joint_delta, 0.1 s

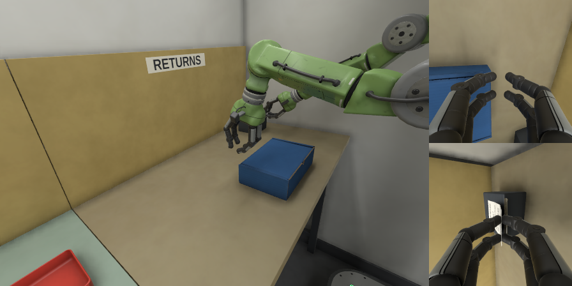R joints 18 -17 80 1 61 -22 120, 648 -311 906, 82 2 -58, -58 -1 -82, 0, tips 18 -4 146, 18 8 146, -18 7 146, -18 -5 145. L joints -9 -16 47 75 144 106 -25, 529 142 937, 31 1 -95, 95 1 31, 14, tips 19 15 147, 18 -15 146, -18 -15 146, -18 15 146. Torso joints 834. Base. Camera 212 627 1207, 59 -69 -41, -78 -63 -7

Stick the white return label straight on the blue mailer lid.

R505439591499452476563500t500511495i500485493m500485493r500513493 L500500500500500500500501t500500499i500500500m500500500r500500500 B500500500
